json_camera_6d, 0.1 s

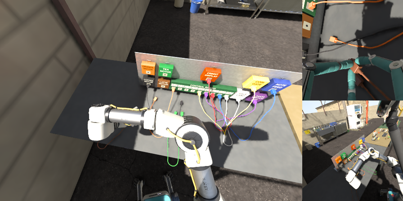R -74 76 705, 48 -14 86, -48 78 40, 9, tips 0 -5 197, 12 5 199, -13 5 199. Base. Camera 725, 0 -46 -89
{"arm": {"position": [-0.074, 0.076, 0.705], "rotation": [0.734, 0.604, -0.311, -0.477, 0.784, 0.397], "gripper": 0.009, "thumb": [0.000, -0.005, 0.197], "index": [0.012, 0.005, 0.199], "middle": [-0.013, 0.005, 0.199]}, "base": [0.000, 0.000, 0.000]}

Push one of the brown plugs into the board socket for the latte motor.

{"arm": {"position": [-0.028, 0.045, 0.684], "rotation": [0.817, 0.515, -0.261, -0.395, 0.828, 0.398], "gripper": 0.007, "thumb": [0.000, 0.004, 0.194], "index": [-0.013, -0.004, 0.189], "middle": [0.012, -0.004, 0.189]}, "base": [0.000, 0.000, 0.000]}
